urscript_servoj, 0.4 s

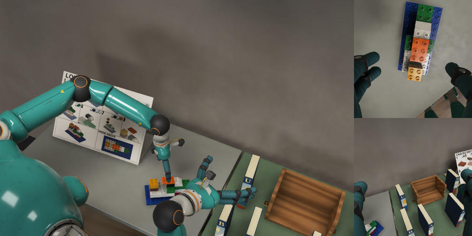R joints 27 74 44 135 -113 83 -52, 427 -381 537, 98 7 -21, 6 -100 -4, 126, tips 0 -75 146, 12 74 147, -12 74 147. L joints 107 30 -93 75 -83 69 -51, 541 -11 154, 12 -5 -99, -46 -89 -1, 92, tips 0 55 146, 12 -54 147, -12 -54 147. Torso joints 469. Base. Camera -214 -817 1439, 52 52 -68, 75 -66 6
servoj([0.4711, 1.2979, 0.7680, 2.3539, -1.9695, 1.4417, -0.9146]) # right
rq_move(0) # right
set_thumb([0.000, -0.075, 0.146]) # right
set_index([0.012, 0.074, 0.147]) # right
set_middle([-0.012, 0.074, 0.147]) # right
servoj([1.8645, 0.5227, -1.6243, 1.3100, -1.4405, 1.2039, -0.8950]) # left
rq_move(68) # left
set_thumb([0.000, 0.055, 0.146]) # left
set_index([0.012, -0.054, 0.147]) # left
set_middle([-0.012, -0.054, 0.147]) # left
set_torso([0.469])
set_base([0.000, 0.000, 0.0000])

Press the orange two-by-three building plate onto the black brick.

servoj([0.4706, 1.2982, 0.7668, 2.3545, -1.9703, 1.4425, -0.9133]) # right
servoj([1.9232, 0.8189, -1.6470, 1.8071, -1.6531, 1.0609, -0.4735]) # left
rq_move(64) # left
set_thumb([0.000, 0.056, 0.145]) # left
set_index([0.012, -0.055, 0.147]) # left
set_middle([-0.012, -0.055, 0.147]) # left
set_base([0.000, 0.000, -0.0001])
